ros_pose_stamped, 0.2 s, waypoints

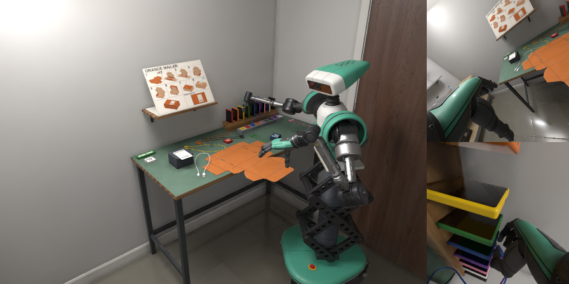R 391 -833 1014, -63 -60 -48, 69 -73 1, 7, tips 17 31 107, 18 62 107, 6 43 74, -9 40 65, -21 39 60. L 370 342 1124, 24 -13 -96, -84 46 -27, 96, tips 15 12 123, 21 -106 124, 4 -106 125, -13 -107 122, -28 -104 102. Base. Camera 552 1536 1763, 6 -91 -42, -100 -5 -4
right_pose: {position: {x: 0.3912, y: -0.8332, z: 1.0144}, orientation: {x: 0.800, y: 0.316, z: -0.472, w: 0.191}}
right_gripper: {position: 0.0069}
right_thumb: {thumb_x: 0.0169, thumb_y: 0.0308, thumb_z: 0.1067}
right_index: {index_x: 0.0181, index_y: 0.0621, index_z: 0.1073}
right_middle: {middle_x: 0.0063, middle_y: 0.0434, middle_z: 0.0744}
right_ring: {ring_x: -0.0095, ring_y: 0.0404, ring_z: 0.0655}
right_little: {little_x: -0.0212, little_y: 0.0390, little_z: 0.0596}
left_pose: {position: {x: 0.3698, y: 0.3420, z: 1.1239}, orientation: {x: -0.505, y: 0.852, z: -0.118, w: 0.068}}
left_gripper: {position: 0.0960}
left_thumb: {thumb_x: 0.0151, thumb_y: 0.0120, thumb_z: 0.1231}
left_index: {index_x: 0.0211, index_y: -0.1057, index_z: 0.1242}
left_middle: {middle_x: 0.0040, middle_y: -0.1062, middle_z: 0.1253}
left_ring: {ring_x: -0.0125, ring_y: -0.1069, ring_z: 0.1215}
left_little: {little_x: -0.0281, little_y: -0.1044, little_z: 0.1022}
base: {forward: 0.0000, left: 0.0000, turn_left: 0.000}

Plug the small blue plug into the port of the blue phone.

right_pose: {position: {x: 0.3911, y: -0.8334, z: 1.0138}, orientation: {x: 0.800, y: 0.316, z: -0.472, w: 0.192}}
right_gripper: {position: 0.0080}
right_thumb: {thumb_x: 0.0176, thumb_y: 0.0306, thumb_z: 0.1070}
right_index: {index_x: 0.0180, index_y: 0.0623, index_z: 0.1074}
right_middle: {middle_x: 0.0062, middle_y: 0.0434, middle_z: 0.0750}
right_ring: {ring_x: -0.0096, ring_y: 0.0405, ring_z: 0.0657}
right_little: {little_x: -0.0205, little_y: 0.0390, little_z: 0.0594}
left_pose: {position: {x: 0.3698, y: 0.3421, z: 1.1239}, orientation: {x: -0.505, y: 0.852, z: -0.119, w: 0.068}}
base: {forward: 0.0000, left: -0.0002, turn_left: 0.000}
